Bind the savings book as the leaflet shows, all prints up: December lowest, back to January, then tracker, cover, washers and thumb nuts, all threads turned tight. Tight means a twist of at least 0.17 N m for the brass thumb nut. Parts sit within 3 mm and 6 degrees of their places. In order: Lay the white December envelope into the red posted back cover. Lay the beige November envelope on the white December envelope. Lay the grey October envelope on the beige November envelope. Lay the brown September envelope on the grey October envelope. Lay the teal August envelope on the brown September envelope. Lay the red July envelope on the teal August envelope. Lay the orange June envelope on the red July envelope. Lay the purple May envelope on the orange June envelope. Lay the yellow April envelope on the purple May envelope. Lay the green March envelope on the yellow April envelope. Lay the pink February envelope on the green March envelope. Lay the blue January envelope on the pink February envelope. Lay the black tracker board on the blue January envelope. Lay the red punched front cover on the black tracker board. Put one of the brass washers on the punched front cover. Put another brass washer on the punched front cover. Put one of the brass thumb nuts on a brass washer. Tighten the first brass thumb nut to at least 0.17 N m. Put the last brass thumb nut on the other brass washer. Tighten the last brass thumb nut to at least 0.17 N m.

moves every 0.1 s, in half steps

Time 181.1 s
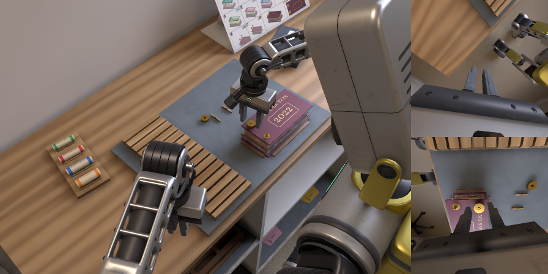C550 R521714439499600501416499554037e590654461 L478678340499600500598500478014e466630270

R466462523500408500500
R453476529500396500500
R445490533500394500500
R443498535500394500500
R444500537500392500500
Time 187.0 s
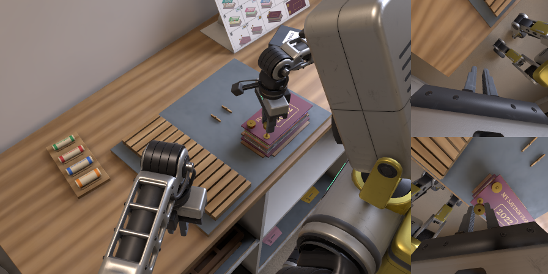C550 R532709429500600500475500597024e596655461 L478678340499600500598501478014e465630269

R502538500
R500526500
R498518500
R500516500
hold
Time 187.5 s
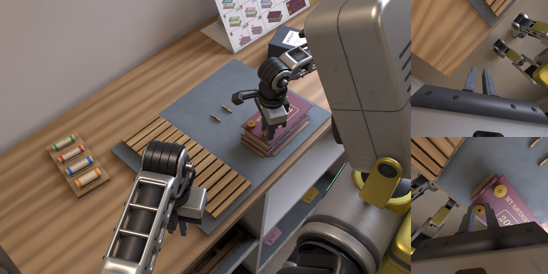C550 R532716429500600500475500597024e597658461 L478678340499600500598501478014e465630269

R500504500
hold
hold
R500504500498550500500e500494500
R500504500498598500500
R500504500498618498500
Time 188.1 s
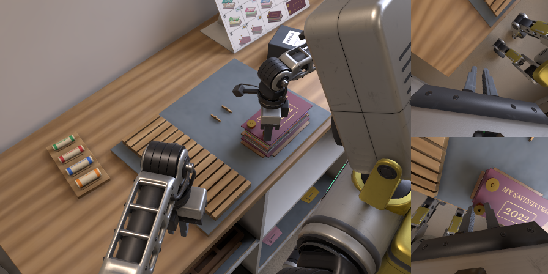C550 R532716429500600500510500599024e597657461 L478678340500600500598500478014e466630269

R500504500498620498500
R500504500498620500500
R500504500500620500500
R502504500500620500500e504500501
R502504500498620500500
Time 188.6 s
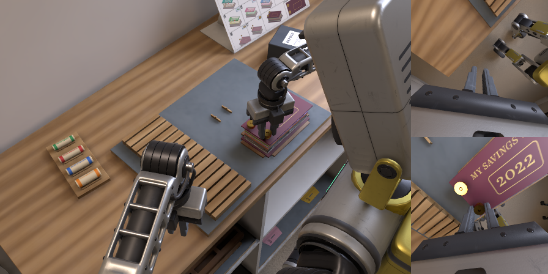C550 R532716429500600500593500536024e597658461 L478678340499600500598501478014e466630269

R502504500498620500500
R502504500498620500500
R502504500500620498500
R502504500500620498500e498496500
R502504500498620500500
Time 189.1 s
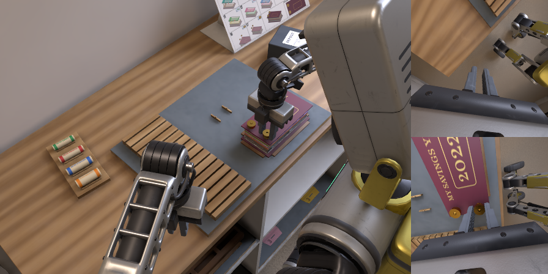C550 R532716429500600500566500425024e596659461 L478678340499600500598501478014e465630269

R502504500498620500500
R502504500500620498500
R502504500500620498500
R502504500498620498500
R502502500498620498500
